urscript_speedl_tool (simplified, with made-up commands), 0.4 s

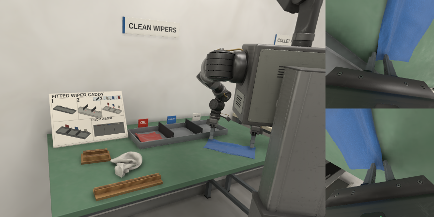R 572 560 1223, -9 97 -24, 35 26 90, 22. L 346 558 1310, -9 97 -24, -35 -26 -90, 22. Base. Camera 583, 2 28 96, 100 -6 0

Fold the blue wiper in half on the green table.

right: speedl(in_tool([-0.007, 0.016, -0.072, -0.01, 0.01, -0.05]), a=5)
right: rq_move(152)
left: speedl(in_tool([0.065, 0.012, -0.104, 0.12, 0.03, -0.22]), a=5)
left: rq_move(153)
set_base([0.000, 0.000, 0.000])
